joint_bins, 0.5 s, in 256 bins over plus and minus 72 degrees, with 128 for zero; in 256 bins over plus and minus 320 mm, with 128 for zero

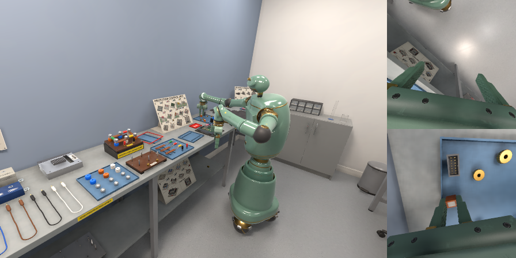R joints 72 57 -40 56 106 -122 -42, 551 -569 29, 1 0 -100, -96 27 -1, 21. L joints 101 72 -78 121 137 -122 92, 433 331 123, 1 0 -100, -1 100 0, 110. Torso joints 226. Base. Camera 535 1407 627, 4 -93 -37, -100 -7 7

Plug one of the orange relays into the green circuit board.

136 130 126 131 137 114 138 1 128 128 128 128 128 128 128 255 128 128 128 128
